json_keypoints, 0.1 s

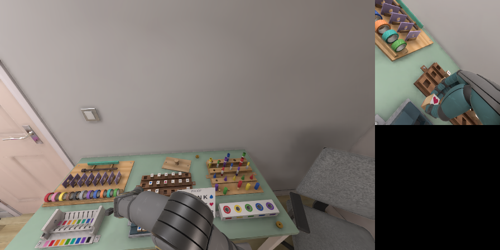R 372 359 77, 0 0 -100, 100 -1 0, 17, tips 13 24 105, 18 53 106, 4 54 105. Base. Camera 28 152 723, 84 -8 -53, -9 -100 0
{"arm": {"points": [371.4, 358.7, 196.7, 353.4, 359.0, 76.6, 390.0, 358.6, 76.7], "thumb": [12.6, 24.2, 104.5], "index": [17.7, 52.9, 105.7], "middle": [3.7, 53.8, 105.2]}, "base": [0.0, 0.0, 0.000]}

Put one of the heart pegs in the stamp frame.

{"arm": {"points": [320.8, 346.4, 194.2, 309.9, 346.2, 74.2, 331.5, 345.9, 74.2], "thumb": [14.5, 44.6, 97.8], "index": [16.9, 38.9, 100.6], "middle": [3.9, 47.2, 102.5]}, "base": [0.0, -0.1, 0.000]}
